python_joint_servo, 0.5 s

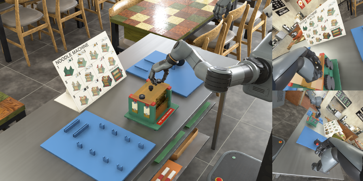R joints 131 110 -113 106 139 -80 -51, 467 -359 280, 0 -1 -100, 33 94 -1, 31, tips 17 23 123, 26 70 125, 6 70 125, -15 70 121. L joints 107 105 -109 140 62 -73 95, 499 313 165, -1 -2 -100, -84 -54 3, 21, tips 16 -30 123, 25 -67 124, 6 -68 124, -14 -64 121. Torso joints 577. Base. Camera -262 1583 1172, 47 -66 -59, -81 -58 0
right.servo_j([2.281, 1.913, -1.973, 1.844, 2.423, -1.390, -0.898])
right.gripper.move(0.031)
right.move_thumb(0.017, 0.023, 0.123)
right.move_index(0.026, 0.070, 0.125)
right.move_middle(0.006, 0.070, 0.125)
right.move_ring(-0.015, 0.070, 0.121)
left.servo_j([1.861, 1.829, -1.904, 2.448, 1.087, -1.277, 1.651])
left.gripper.move(0.021)
left.move_thumb(0.016, -0.030, 0.123)
left.move_index(0.025, -0.067, 0.124)
left.move_middle(0.006, -0.068, 0.124)
left.move_ring(-0.014, -0.064, 0.121)
torso.move(0.577)
base.move(0.000, 0.000, 0.000)

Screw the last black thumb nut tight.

right.servo_j([2.279, 1.911, -1.974, 1.840, 2.423, -1.390, -0.902])
right.move_index(0.026, 0.071, 0.124)
left.servo_j([1.829, 1.990, -1.854, 2.330, 1.587, -0.773, 0.341])
left.gripper.move(0.005)
left.move_thumb(0.020, -0.056, 0.113)
left.move_index(0.024, -0.052, 0.119)
left.move_middle(0.006, -0.061, 0.122)
